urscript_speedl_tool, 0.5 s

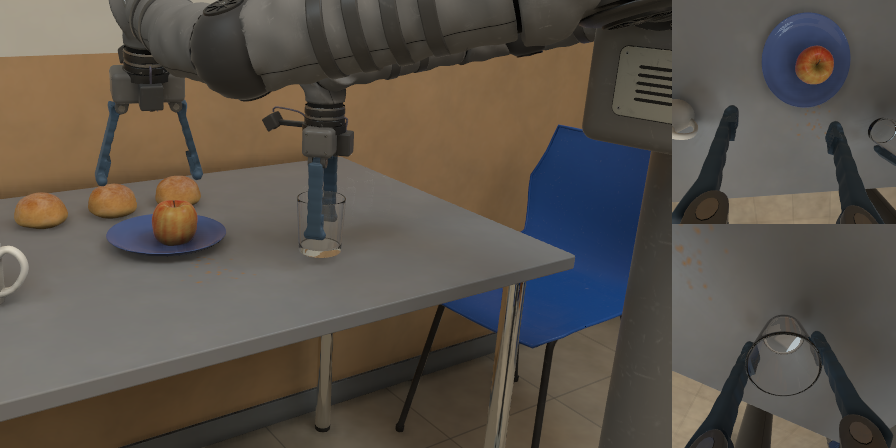R -7 415 1189, 1 100 0, 24 0 97, 77. L -268 323 1115, -6 99 16, 94 0 35, 124. Camera 479, 1 33 94, 100 -4 0

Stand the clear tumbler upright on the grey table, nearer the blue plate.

speedl(in_tool([0.001, 0.000, 0.016, 0.00, 0.00, 0.00]), a=5) # right
rq_move(15) # right
speedl(in_tool([0.000, 0.000, 0.000, 0.00, 0.00, 0.00]), a=5) # left
rq_move(0) # left
